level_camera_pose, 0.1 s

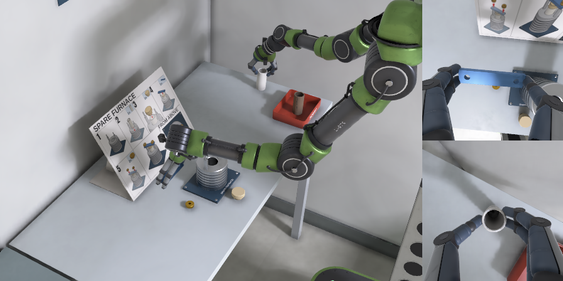R 222 1398 2090, -1 95 32, 100 0 5, 31, tips 0 -24 144, 12 25 146, -12 25 146. L -117 1331 1408, -30 95 12, 48 4 88, 106, tips 0 61 146, 12 -62 147, -12 -62 147. Base. Camera 1484, 0 65 76, 100 -1 0
R556849772499595532600500505031t500500500i500500500m500500500 L471833602470595512548504588106t500500500i500500500m500500500 B500500500

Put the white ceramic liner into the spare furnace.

R555843771498595532600500506016t500525490i500477491m500476492 L471833602470595513548504588091t500473501i500524502m500522502
